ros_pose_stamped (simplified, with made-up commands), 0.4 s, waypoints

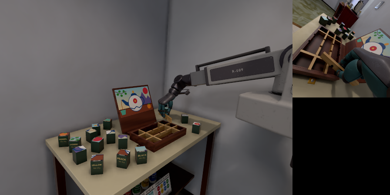R 538 266 74, 0 1 -100, -9 100 1, 5, tips 15 39 121, 23 60 122, 6 58 123, -8 28 64, -17 31 56. Base. Camera -277 740 390, 90 -38 -22, -38 -92 4
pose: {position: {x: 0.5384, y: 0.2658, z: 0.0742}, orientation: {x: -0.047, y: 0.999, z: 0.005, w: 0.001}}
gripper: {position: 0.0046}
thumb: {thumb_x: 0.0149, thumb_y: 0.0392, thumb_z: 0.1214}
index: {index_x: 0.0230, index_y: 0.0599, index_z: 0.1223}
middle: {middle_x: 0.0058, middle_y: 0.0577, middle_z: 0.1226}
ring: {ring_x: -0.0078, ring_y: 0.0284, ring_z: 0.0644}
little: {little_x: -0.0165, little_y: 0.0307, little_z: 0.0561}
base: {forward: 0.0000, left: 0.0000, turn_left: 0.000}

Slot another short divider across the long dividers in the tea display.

pose: {position: {x: 0.4567, y: 0.3224, z: 0.0670}, orientation: {x: -0.200, y: 0.980, z: 0.009, w: -0.009}}
gripper: {position: 0.0000}
thumb: {thumb_x: 0.0145, thumb_y: 0.0492, thumb_z: 0.1174}
index: {index_x: 0.0227, index_y: 0.0550, index_z: 0.1206}
middle: {middle_x: 0.0060, middle_y: 0.0502, middle_z: 0.1193}
ring: {ring_x: -0.0081, ring_y: 0.0285, ring_z: 0.0626}
little: {little_x: -0.0166, little_y: 0.0309, little_z: 0.0577}
base: {forward: -0.0001, left: -0.0001, turn_left: 0.000}
